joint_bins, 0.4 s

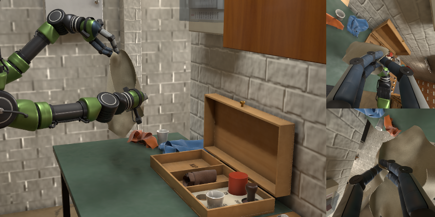R joints -19 -5 93 126 -11 113, 565 59 256, 45 85 -28, -85 30 -44, 0, tips 0 -3 146, 12 5 147, -12 5 147. L joints 6 -10 142 56 -66 117, 506 131 438, 69 -30 -66, 29 -72 63, 0, tips 0 4 145, 12 -3 147, -12 -2 147. Torso joints 772. Base. Camera 109 -1396 586, 35 91 -23, 93 -36 0

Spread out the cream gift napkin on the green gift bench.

134 122 137 119 124 115 1 128 128 128 128 128 128 128 128 128 123 127 125 124 112 74 0 128 128 128 128 128 128 128 128 128 128 128 128 128
